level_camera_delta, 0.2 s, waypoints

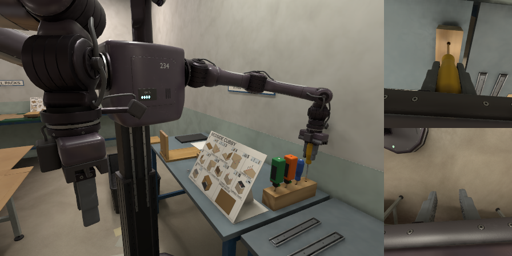R -159 189 259, 0 100 0, 62 0 -78, 36. L 552 356 864, -6 100 -3, 42 0 -91, 27. Base. Camera 556, 0 24 97, 100 0 0

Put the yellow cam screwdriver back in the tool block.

R500500500500500500500 L499517499500500500473
